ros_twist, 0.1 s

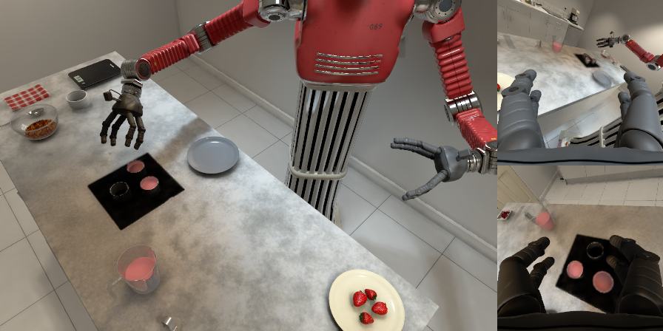R 337 -709 210, 78 -15 -60, -38 -89 -27, 90, tips 18 -53 147, 18 52 147, -18 52 147, -18 -52 147. L 467 111 274, 4 -98 -19, -91 -11 40, 126, tips 18 74 147, 18 -74 147, -18 -74 147, -18 74 147. Camera 1075 -280 936, -67 -2 -74, -4 100 1

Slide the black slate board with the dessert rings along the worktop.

right_twist: {linear: {x: 0.013, y: -0.064, z: -0.040}, angular: {x: 0.07, y: 0.21, z: -0.61}}
right_gripper: {position: 0.089}
right_thumb: {thumb_x: 0.000, thumb_y: 0.000, thumb_z: 0.000}
right_index: {index_x: 0.000, index_y: 0.000, index_z: 0.000}
right_middle: {middle_x: 0.000, middle_y: 0.000, middle_z: 0.000}
right_ring: {ring_x: 0.000, ring_y: 0.000, ring_z: 0.000}
left_twist: {linear: {x: 0.000, y: 0.000, z: 0.000}, angular: {x: 0.00, y: 0.00, z: 0.00}}
left_gripper: {position: 0.126}
left_thumb: {thumb_x: 0.000, thumb_y: 0.000, thumb_z: 0.000}
left_index: {index_x: 0.000, index_y: 0.000, index_z: 0.000}
left_middle: {middle_x: 0.000, middle_y: 0.000, middle_z: 0.000}
left_ring: {ring_x: 0.000, ring_y: 0.000, ring_z: 0.000}
